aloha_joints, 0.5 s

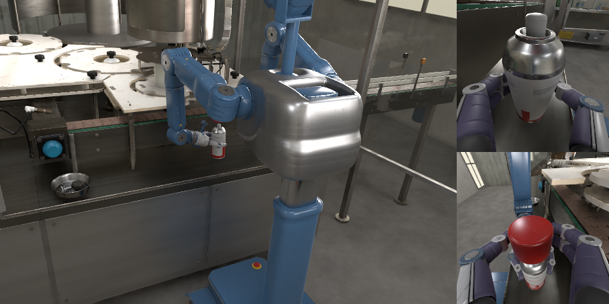R joints 130 -14 115 98 -78 -76, 461 48 252, 0 95 -31, 100 0 0, 57, tips 0 -40 145, 12 34 146, -12 34 146. L joints 108 8 110 93 -68 -94, 458 44 119, 16 -93 -34, -99 -17 0, 56, tips 0 36 144, 12 -36 146, -12 -38 146. Torso joints 745. Camera -998 793 905, 78 -43 -46, -45 -89 7
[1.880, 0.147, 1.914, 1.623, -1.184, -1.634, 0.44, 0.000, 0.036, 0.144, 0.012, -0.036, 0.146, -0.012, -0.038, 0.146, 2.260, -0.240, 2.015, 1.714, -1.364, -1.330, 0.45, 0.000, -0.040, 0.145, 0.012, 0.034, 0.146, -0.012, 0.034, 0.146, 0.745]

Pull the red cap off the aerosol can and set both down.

[1.765, 0.204, 1.824, 1.571, -1.188, -1.659, 0.32, 0.000, -0.008, 0.125, 0.012, 0.002, 0.133, -0.012, 0.002, 0.133, 2.156, 0.138, 1.995, 1.395, -1.201, -1.416, 0.33, 0.000, 0.007, 0.126, 0.012, -0.004, 0.132, -0.012, -0.004, 0.132, 0.745]
